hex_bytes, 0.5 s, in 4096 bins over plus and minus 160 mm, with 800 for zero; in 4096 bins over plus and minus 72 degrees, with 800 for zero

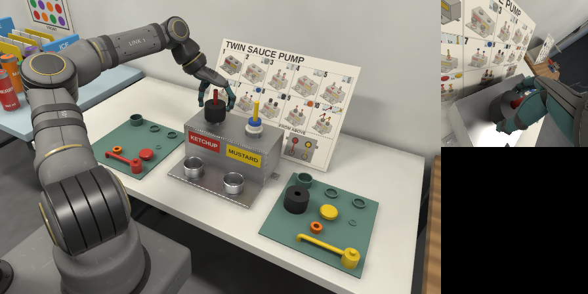R -3 452 789, -1 100 1, 98 1 -18, 62, tips 11 1 104, 20 75 105, 5 75 105. Base. Camera 616, 1 60 80, 100 -2 0

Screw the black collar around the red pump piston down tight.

7EE80081B8117EA1DB3B780E80D800800812801800814800800800800
